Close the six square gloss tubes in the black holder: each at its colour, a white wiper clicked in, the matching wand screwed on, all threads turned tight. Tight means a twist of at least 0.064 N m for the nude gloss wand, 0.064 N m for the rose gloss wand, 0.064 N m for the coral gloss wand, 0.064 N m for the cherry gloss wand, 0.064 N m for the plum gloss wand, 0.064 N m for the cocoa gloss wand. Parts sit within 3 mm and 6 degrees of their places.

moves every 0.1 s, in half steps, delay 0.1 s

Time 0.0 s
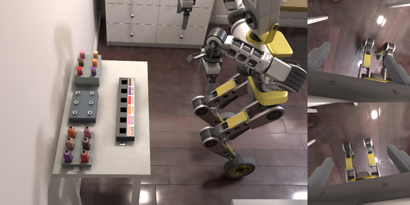C550 R551722554500600500488500599110e596684608 L571733469500600500488500599110e636694442

hold
R500496500 L500496500
R500484500e500484500 L500484500e500484500
R500468500e500466500 L500468500e500466500
R500456500e500456500 L500454500e500456500
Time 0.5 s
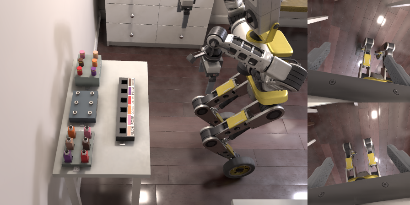C550 R551719554500600500488500599110e596682608 L570730469500600500488500599110e635693443

R500448500e499456497 L500446500e499454502
R500448500e499456497 L500450500e499454502
R500454500e501456498 L500456500e499456502
R500458500e500458500 L500458500e500458500
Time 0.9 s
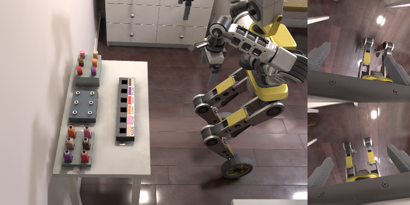C550 R551708554500600500488500599110e596673608 L571719469500600500488500599110e635683443

R500460500e500458500 L500458500e500458500
R500460500e499458502 L500460500e500458500
R500462500e499458502 L500462500e501458498
R500468500e500458504 L500470500e501460496
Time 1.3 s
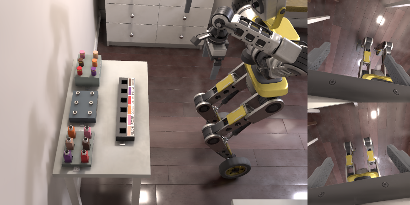C550 R551699554500600500488500599110e596664608 L570710469500600500488500599110e635674443

R500482500e501472503 L500484500e501474496
Le501492498
hold
L500498500
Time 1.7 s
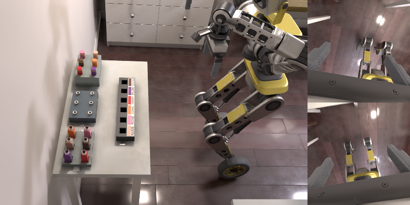C550 R551696554500600500488500599110e596658608 L571707469500600500488500599110e636668442

hold
R500500500
B500500504
B500500515
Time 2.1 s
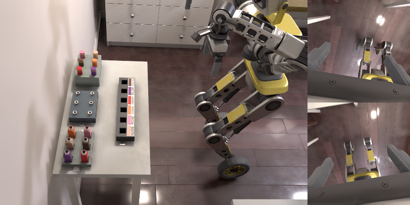C550 R551696554500600500488500599110e596658608 L571707469500600500488500599110e636668442

B500500529
L501500498 B500500543
R501500498 L502500496 B500500554
B500500564
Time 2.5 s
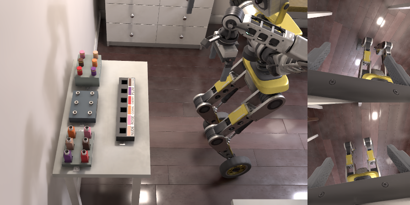C550 R551696544500600500478500598110e592658604 L579707462500600500478500598110e644668442

R499500497 B500500570
B500500573
R501500498 B500500573
B500500570
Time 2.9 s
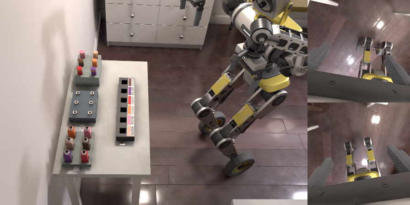C550 R554696523500600500458500591110e582658590 L599707448500600500458500591110e666668442

B500500564
B500500556
R499498501 B500500545
B500500531
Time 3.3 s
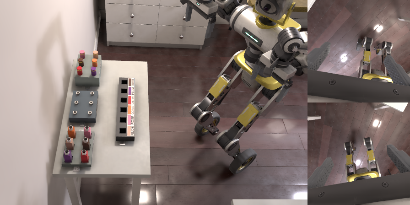C550 R561696507500600500443500582110e575658575 L617707440500600500443500582110e687668447

R498500501 L498500501 B500500516
R498500504 L497500502 B502500505
B509500500
B519500499
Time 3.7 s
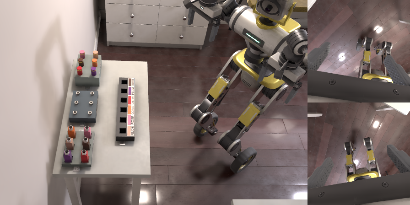C550 R563696501500600500438500579110e574658571 L624707439500600500438500579110e693668449

B529500500
B538500501
R499502498 L499500498 B546500502
B553500502
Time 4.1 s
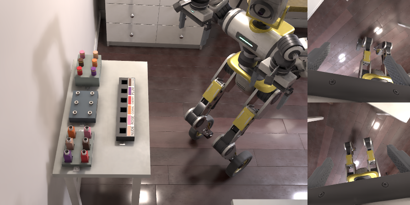C550 R552696493500600500438500579110e565658564 L613707430500600500438500579110e684668442

B558500502
B563500501
B567500501
B569500502
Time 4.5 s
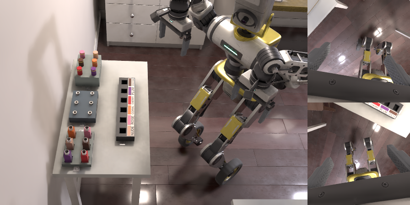C550 R532696477500600500438500579110e545658548 L593707414500600500438500579110e665668427

B569500502
B567500502
B565500502
B561500502
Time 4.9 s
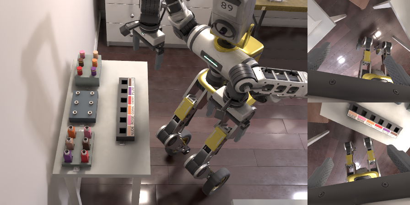C550 R509696458500600500438500578110e521658529 L570707395500600500438500578110e642668409

B556500501
B550500501
B542501501
B534501501
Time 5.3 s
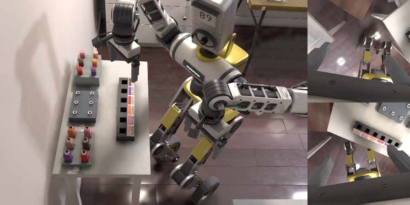C550 R490696442500600500437500578110e502658514 L552707380500600500437500578110e623668394

B524500501
B515499500
hold
B500500492
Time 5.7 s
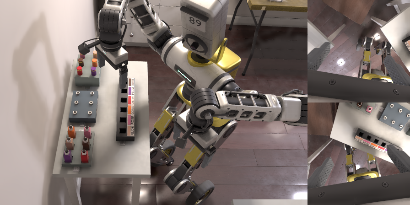C550 R483696436500600500437500578110e493658506 L545707374500600500437500578110e614668386

B499501481
R498500501 L498500501 B500500467
B501500455
R497500503 B501500445
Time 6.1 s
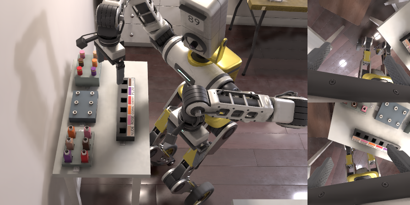C550 R480696443500600500443500582110e494658510 L537707377500600500443500582110e609668384

B500500437
L500500500 B500500430
L499500501 B500500426
B500500424
